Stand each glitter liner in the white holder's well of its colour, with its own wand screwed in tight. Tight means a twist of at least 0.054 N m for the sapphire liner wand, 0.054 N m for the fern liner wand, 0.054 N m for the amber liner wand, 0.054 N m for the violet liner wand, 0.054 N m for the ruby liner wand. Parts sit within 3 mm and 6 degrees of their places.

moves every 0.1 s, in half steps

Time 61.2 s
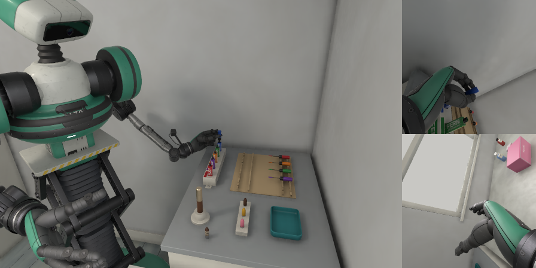C525 R455576332597482515520531407096t515488623i521606624m504606625r487607622l472604602e345617397 L517624519593473476475501403011t515467625i524441626m506442626r490457556l478458551e407594537

L500502500
L500504500
L500506500
L500508500
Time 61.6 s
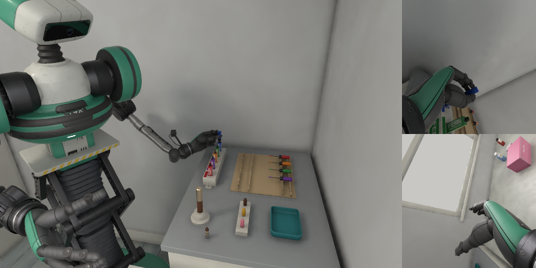C525 R455576332597482515520531407096t515488623i521606624m504606625r487607622l472604602e345617397 L517625519593473476475501403011t515467625i524441626m506442626r490457556l478458551e407594537

hold
Lt501485495
hold
hold
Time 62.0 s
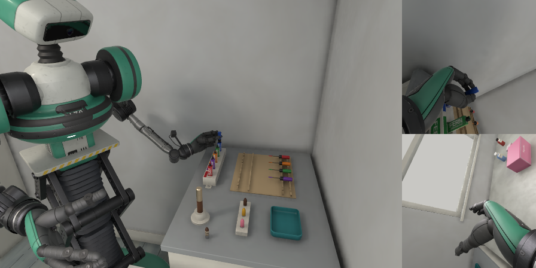C525 R455576332597482515520531407096t515488623i521606624m504606625r487607622l472604602e345617397 L517625519593473476475501403010t515467625i524441626m506442626r490457556l478458551e407594536

L500502500
L500504502t501489497i499506498m500505498
L500504500t500496499i500502499m500502499
L500502500500498500500t500501500i500499500m500499500
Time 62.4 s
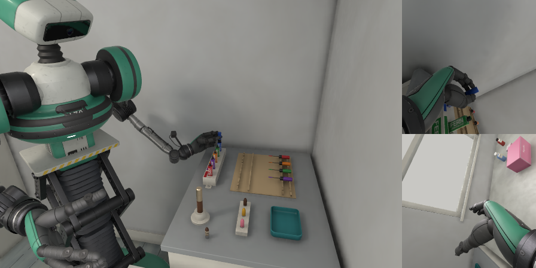C525 R455576332597482515520531407096t515488623i521606624m504606625r487607622l472604602e345617397 L517626519593473476475501403012t515468625i524441626m506441626r490457556l478458551e408595536

Lt500501500i500498500m500498500e505498503
L500498500500500502500t500502500i500498500m500498500
L500480500503498508500t500502500i500498500m500498500
L500458500507492515500t500505500i500494500m500494500r500501501l500501501
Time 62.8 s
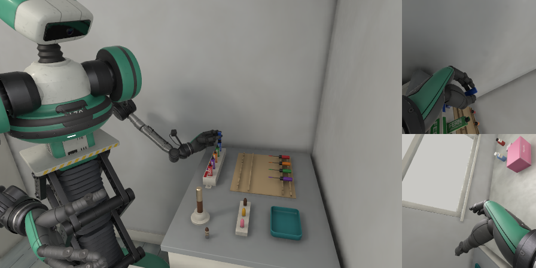C525 R455576332597482515520531407096t515488623i521606624m504606625r487607622l472604602e345616397 L517624519595477477477502403017t515470625i524438626m506439626r490457556l478458551e407593537

L498440498512486522500t500503500r500501502l501502503
L499434496515480528500i499496499m500496499r500502506l500502505e473474511
L508434490514476536500r500501504e494482513
L525440479516474544500r500501506e516508501
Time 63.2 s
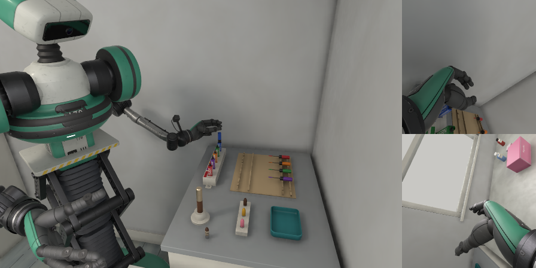C525 R455576332597482515520531407096t515488623i521606624m504606625r487607622l472604602e345616397 L518612519600500490490508401024t515473625i524434625m506434625r490459561l478461556e402589539

L552454462515474550500r500501505l501500502
L574470447511476553500t500501499i500499500m500499500e581586443
L594488435507480552500l501500502e621596428
L605504429505484550500r500500501l500500502e648580419
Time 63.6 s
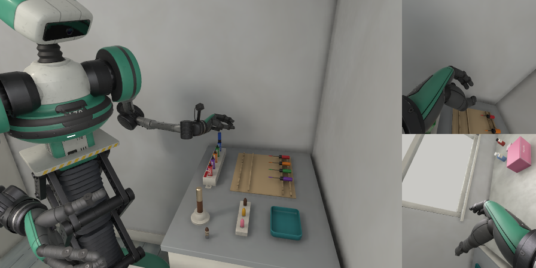C525 R455576332597482515519531407096t515488623i521606624m504606625r487607622l472604602e345616397 L533609508593535507502513401026t515474624i523433625m506433625r490460565l479461558e417603530

L610518430502490548500e656556418
L610522432498494547500e648532415
L606528435496498545500l500500501e630518406
L604532433495502543500e613506391
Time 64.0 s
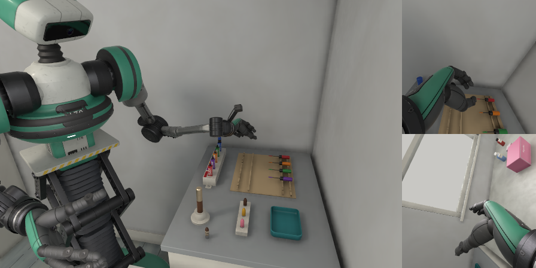C525 R455576332597482515519531407096t515488623i521606624m504606625r487607622l472604602e345616397 L554615495577563510503513401026t515474624i523433625m506433625r490460566l479461559e447611512

L602540435493506544500e597496380
L600546436494510546500e594480384
L594552443494512546500e587466392
L586554448494516546500e584452410
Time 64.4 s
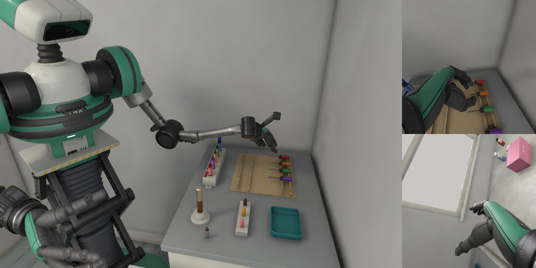C525 R455576332597482514519531407096t515488623i521606624m504606625r487607622l472604602e345616397 L573626483553584504493509401026t515474624i523433625m506433625r490460566l479461560e466607488

L568552460493516542500e570448425
L552544471494516536500e559448445
L533538480497516529500e543454458
L522532488498514525500e533460468
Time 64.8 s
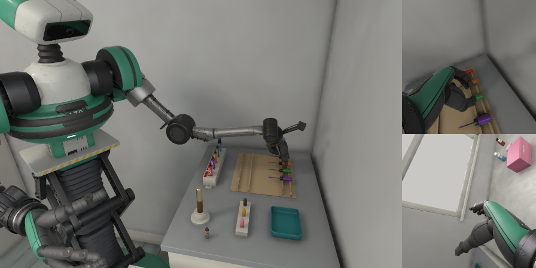C525 R455576332597482515519531407096t515488623i521606624m504606625r487607622l472604602e345616397 L582635477531595497481503402026t515474624i523433625m506433625r490460566l479461560e479597476

L513530494499510518500
L508526497498506511500
L502514500499504504500
hold
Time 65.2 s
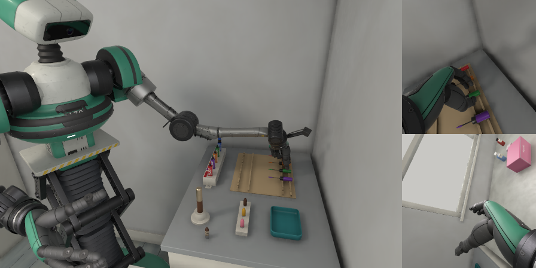C525 R455576332597482515520531407096t515488623i521606624m504606625r487607622l472604602e345616397 L583640476523597494477500403026t515474624i523433625m506433625r490460566l479461560e483592473

hold
hold
L500500500
L500506500
L500518500502498500500
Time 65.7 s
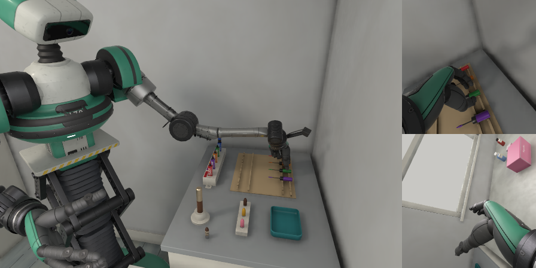C525 R455576332597482515520531407096t515488623i521606624m504606625r487607622l472604602e345616397 L583640476523597494477500403026t515474624i523433625m506433625r490460566l479461560e482593473

L500526500
L500528500
L500522502t500496500i500504500m500505500
L500516502
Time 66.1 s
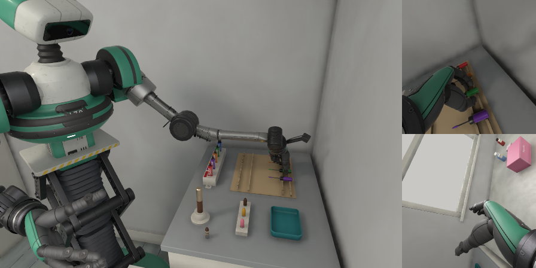C525 R455576332597482515520531407096t515488623i521606624m504606625r487607622l472604602e345616397 L583645476523597495477501403025t515473624i523433625m506434625r490460566l479461560e483592473

L500508500i500504500m500505500
L500504500t500497500i500504500m500505500
L500502500t500497500i500504500m500505500
Li500502500m500505500
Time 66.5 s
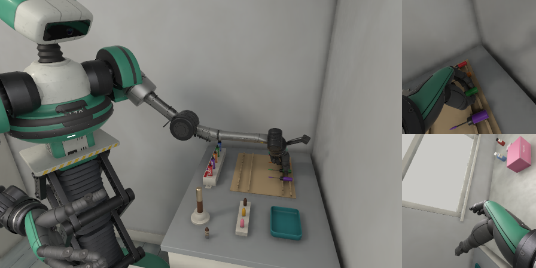C525 R455576332597482515520531407096t515488623i521606624m504606625r487607622l472604602e345616397 L583647476524597495477501403015t515469624i524438625m506440625r490460566l479461560e483592473

L498496500t500499501i500499500m500503500
L498490498t500495499i500503499m500503498l500500499
L500482498t501489496i499506498m500505497r500500497l500500497
L500470500t501484494i499509497m499507496l501500497
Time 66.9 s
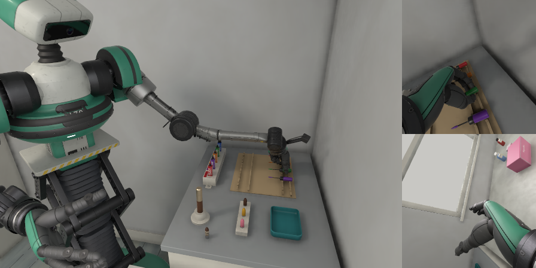C525 R455576332597482515520531407096t515488623i521606624m504606625r487607622l472604602e345616397 L583645476523597495477501403012t515468624i524440625m506442625r490460565l478461559e483592473

L500470500t501490497i499504499m500505498
Li499505499m500506498r500500497l501499498
Ll501500498
Lt500490497r499500497l500500498
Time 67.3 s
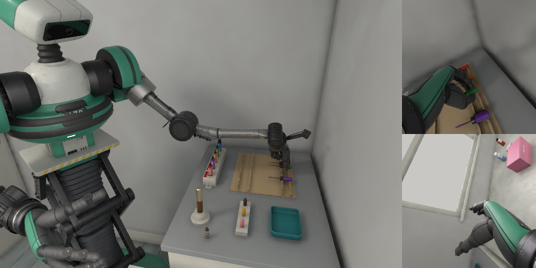C525 R455576332597482515520531407096t515488623i521606624m504606625r487607622l472604602e345616397 L583641476523597495477501403011t515467624i523440625m507442625r491460561l479460555e483592473

Lr499500497l500500498
L500498502
L498492502501500492500r500499497l500499498
L492484501501500482500
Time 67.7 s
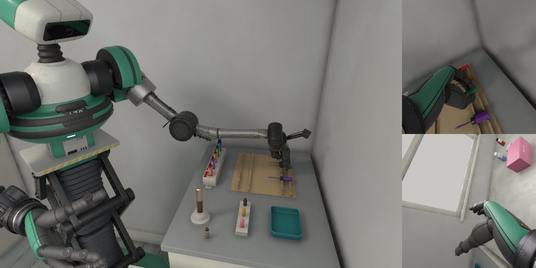C525 R455576332597482515520531407096t515488623i521606624m504606625r487607622l472604602e345616397 L583641476525597496477501403011t515467624i523441625m507442625r490460559l479460553e482593473

L481476505501502469500
L468468512501504461500r500499499l500499499
L445460522502504451500t501488496i499505498m499506497
L426452529501506445500t501486496i499506498m499507497r500499499l500499499e378576570
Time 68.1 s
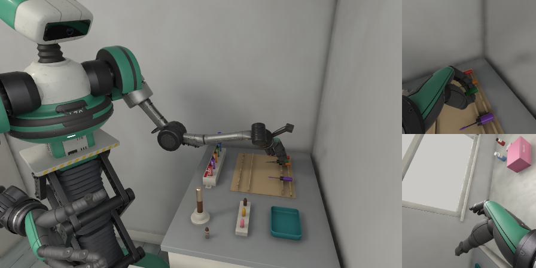C525 R455576332597482515520531407096t515488623i521606624m504606625r487607622l472604602e345616397 L578634478549587495476508403011t515467624i523441625m507442625r490459557l478459552e467606479

L408446540500506443500t501484495i499507498m499508496r500499499e368562604
L396444546498508443500t501485495e366538629
L389448548496510444500r499499499e364514631
L387452548493510446500e367486633
